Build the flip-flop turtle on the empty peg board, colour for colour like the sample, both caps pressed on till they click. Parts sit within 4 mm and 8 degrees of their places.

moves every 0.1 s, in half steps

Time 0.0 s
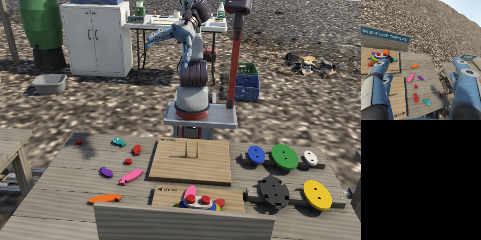C530 R487583510454542422413460529126t518426647i518574647m482574647r482426647e509547653

hold
B500500504
B500500514
B500500529
B500500544
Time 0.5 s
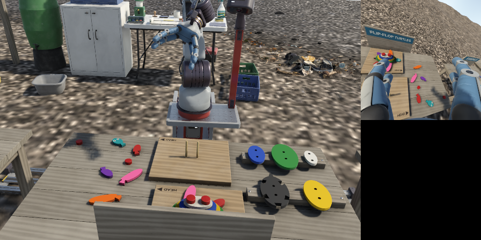C530 R495583509459542419412460524126t518426647i518574647m482574647r482426647e509547653

B500500557
B500500567
B500500574
B500500578
B500500579
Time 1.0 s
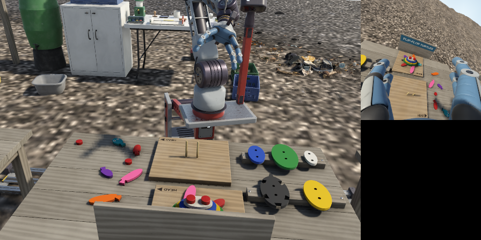C530 R534583507480542412408460502126t518426647i518574647m482574647r482426647e512547651

B500500576
B500500570
B500500562
B500500552
B500500538
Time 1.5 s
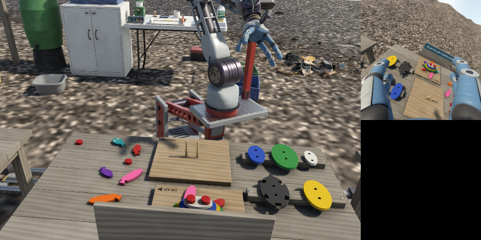C530 R569583514500542409410460481126t518426647i518574647m482574647r482426647e515547649

B500500523
hold
hold
hold
hold
hold
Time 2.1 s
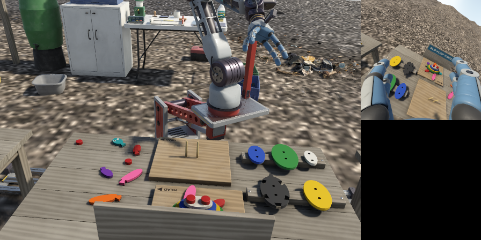C530 R573583516502542409411460479126t518426647i518574647m482574647r482426647e516547649

R506508492506500500500t500502500i500498500m500498500r500502500
R514518478511502500500t500506500i500494500m500494500r500506500
R526534458520504497500t500509500i500491500m500491500r500509500
R533550442528506495500t500510500i500490500m500490500r500510500
R538568424535508493500t500504501i500497501m500497501r500503501
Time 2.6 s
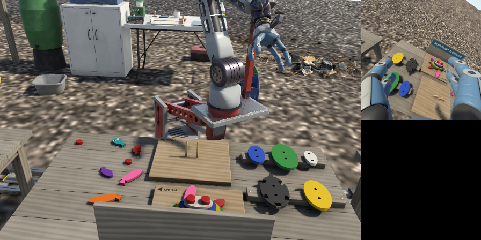C530 R577589509501554416410464476112t518436647i518564647m482564647r482436647e526538640

R541580413538510490500t500510502i500483503m500483503r500517503
R536590408537512489500t500497499i500499499m500499499r500501499
R529594410534512486500t500499498i500500498m500500498r500500498
R521598413531512486500t500499499i500506498m500506498r500494498
R515600415530514485500t500513501i500484501m500484501r500516501
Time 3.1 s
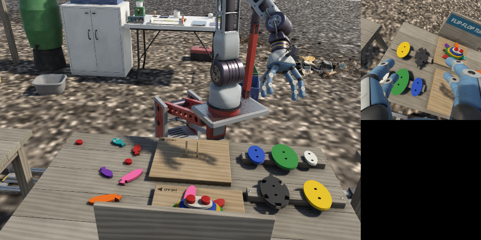C530 R585613487500577437404482477105t518438647i518560647m482560647r482440647e550525605

R508602417527516485500t500502500i500500499m500500499r500500499
R502604419524516485500i500503499m500503499r500497499
R495606424521518485500
R491610428519518485500
R484612432517520486500
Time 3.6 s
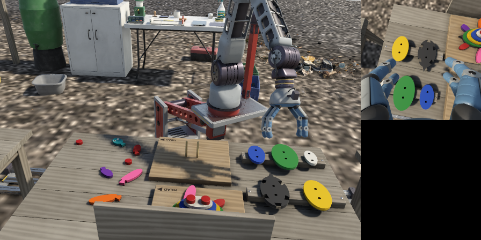C530 R586640467503589455401499490102t518440647i518559647m482559647r482441647e562529569

R479612436516520487500
R478602446514518489500
R479590456510516490500
R483564472507512493500
R489542483504508496500
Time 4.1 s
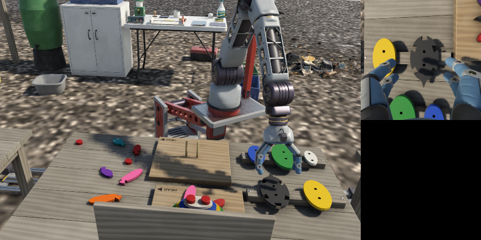C530 R581665455506593465401508506103t518440647i518559646m482559646r482441646e564540544

R493518493
hold
hold
hold
hold
R501504499506500500500
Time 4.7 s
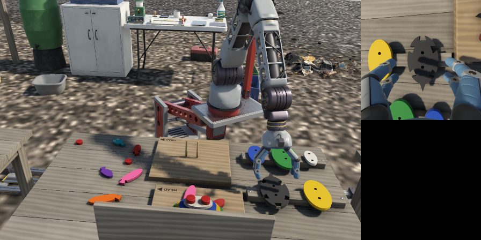C530 R580667454506594465401509507103t518440647i518559646m482559646r482441646e564541541

R500508494510500502500
R500516489520500503500
R500522486527500505500
R500530480534500506500
R500532480535498507500
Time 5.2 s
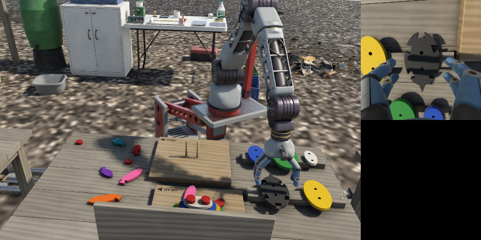C530 R580672451503599486400504508103t518440647i518559646m482559646r482441646e565547532

R500534483531498506500
R500532489521500504500
R501528493511500503500
R501524496504500501500t500504500i500498500m500498500r500502500
R500518500t500507500i500495500m500495500r500505500
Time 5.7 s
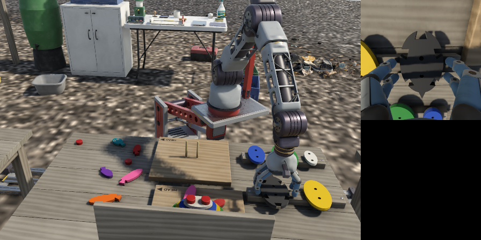C530 R580680449500600500400500508100t518443647i518558646m482558646r482442646e567557522

R500512500i500495500m500495500r500505500
R500506500t500503500i500495500m500495500r500505500
Ri500494500m500494500r500506500
hold
Rt500502500i500499500
Rt500500501i500497500
Rt500504501i500491501m500491501r500509501
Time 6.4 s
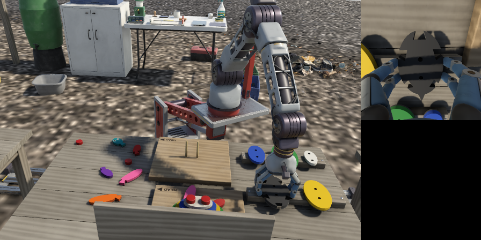C530 R580681449500600500400500508089t518447647i518552646m482552646r482448646e567558521

Rt500505501i500489501m500490501r500511501
Rt500506499i500489500m500489500r500511500
R500500500m500491500r500511500
R499494501t500505500
R493484504500504500500i500491500
R479468515500514500500i500492500
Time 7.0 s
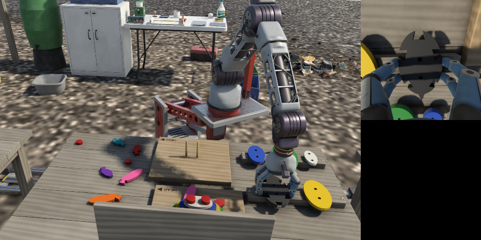C530 R579679450500600500400500509085t518449647i518549647m482549647r482450646e567557522

R462458529500528500500t500504500i500493500m500494500r500508500
R436450549500544500500t500502500i500495500m500495500r500507500
R413450563500556500500i500496500m500497500r500506500
R397454575500566500500t500501500i500497500r500504500
R393460580501572499500m500498500
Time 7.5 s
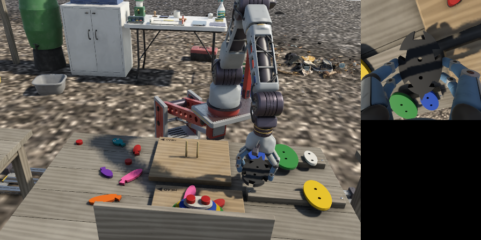C530 R562668463500600500412500547086t518448647i518550646m482549646r482450646e558544535

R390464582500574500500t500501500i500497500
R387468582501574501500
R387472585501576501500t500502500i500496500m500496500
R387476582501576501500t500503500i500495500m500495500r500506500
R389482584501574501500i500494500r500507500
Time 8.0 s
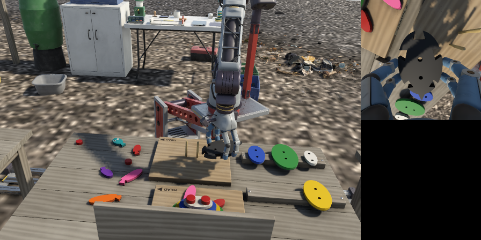C530 R534660484500600500460500592086t518448647i518550646m482550646r482449646e546534554

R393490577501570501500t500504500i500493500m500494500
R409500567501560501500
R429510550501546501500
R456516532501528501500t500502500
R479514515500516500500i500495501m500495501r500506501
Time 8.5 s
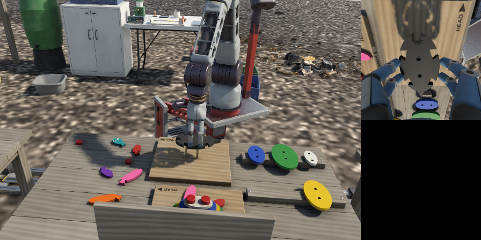C530 R513660499500600500506500600079t518450647i518545646m482546646r482454646e540532562

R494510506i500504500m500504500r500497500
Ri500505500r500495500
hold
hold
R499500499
